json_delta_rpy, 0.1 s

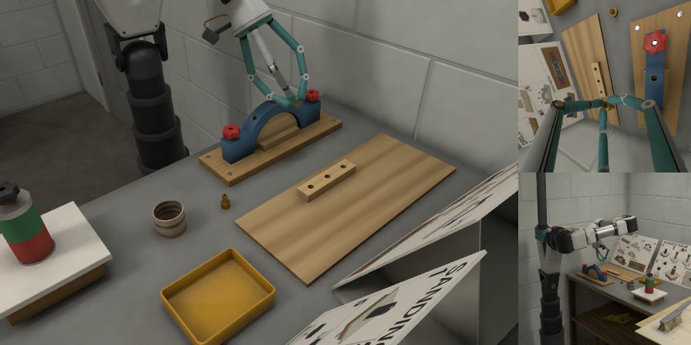R 500 138 151, 50 24 -83, -77 55 -31, 11, tips 0 -8 197, 13 4 199, -13 4 199. Camera 1062 -261 517, -69 39 -62, 52 85 -4

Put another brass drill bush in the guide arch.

{"arm": {"position": {"x": -12.3, "y": -12.1, "z": -4.6}, "rotation": {"roll": -1.5, "pitch": 2.1, "yaw": -5.6}, "grip": 0.00, "index": {"index_x": -1.0, "index_y": -0.6, "index_z": -0.1}}}
